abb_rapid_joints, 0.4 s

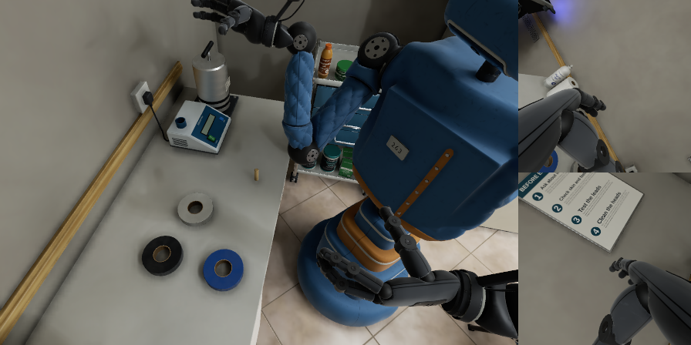R joints 54 -8 15 138 -36 -77 79, 485 -422 595, 98 -11 17, -11 -99 0, 96, tips 17 -36 107, 32 128 109, 6 131 108, -20 129 106. L joints 49 46 -23 122 -105 43 -82, 508 112 486, 1 -100 2, -99 -1 14, 96, tips 17 13 122, 29 -106 123, 6 -107 125, -18 -107 121. Torso joints 374. Camera 734 187 881, -33 -51 -79, -84 54 1
T_ROB_R: MoveAbsJ [54.3,-7.6,14.7,137.9,-35.8,-77.0,79.3], vmax, fine, tool0;
T_ROB_R: g_MoveTo 96.0;
T_ROB_R: Set_thumb [16.6,-36.5,107.1];
T_ROB_R: Set_index [31.6,127.7,108.5];
T_ROB_R: Set_middle [5.6,130.6,108.3];
T_ROB_R: Set_ring [-20.3,129.0,105.6];
T_ROB_L: MoveAbsJ [49.1,45.8,-23.4,122.4,-105.0,43.5,-82.2], vmax, fine, tool0;
T_ROB_L: g_MoveTo 96.0;
T_ROB_L: Set_thumb [16.9,12.6,122.0];
T_ROB_L: Set_index [29.1,-105.9,123.5];
T_ROB_L: Set_middle [5.6,-106.9,124.6];
T_ROB_L: Set_ring [-18.0,-107.0,121.0];
Set_torso [373.8];

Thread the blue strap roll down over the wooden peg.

T_ROB_R: MoveAbsJ [48.8,-2.6,11.1,137.4,-34.2,-77.9,85.4], vmax, fine, tool0;
T_ROB_R: Set_thumb [16.7,-27.1,113.2];
T_ROB_R: Set_index [31.7,121.1,111.8];
T_ROB_R: Set_middle [5.6,126.2,109.9];
T_ROB_R: Set_ring [-20.3,126.0,108.6];
T_ROB_L: MoveAbsJ [49.2,45.8,-23.4,122.4,-105.0,43.5,-82.2], vmax, fine, tool0;
